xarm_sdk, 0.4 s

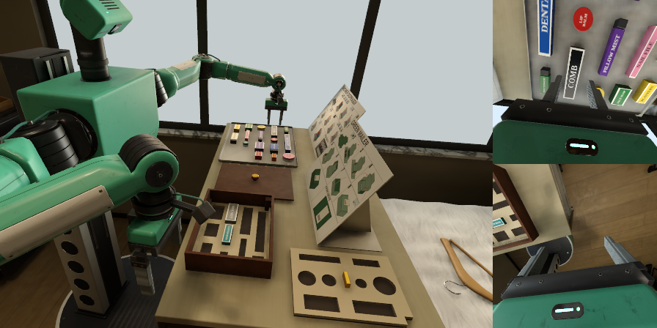R 404 -389 1034, 1 0 -100, 0 -100 0, 110. L 503 724 895, 0 -1 -100, -99 -10 0, 48. Base. Camera 608 -749 1469, -14 86 -49, 98 19 4
right.set_servo_cartesian([403.7, -388.6, 1034.4, -179.8, -0.4, 0.0])
right.set_gripper_position(850)
left.set_servo_cartesian([503.4, 723.7, 894.7, 180.0, -0.5, -84.0])
left.set_gripper_position(374)
base.move(0.0, 0.0, 0.0)

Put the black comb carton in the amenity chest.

right.set_servo_cartesian([403.8, -388.6, 1034.5, -179.8, -0.4, 0.0])
left.set_servo_cartesian([504.7, 735.4, 886.9, 180.1, -0.1, -84.0])
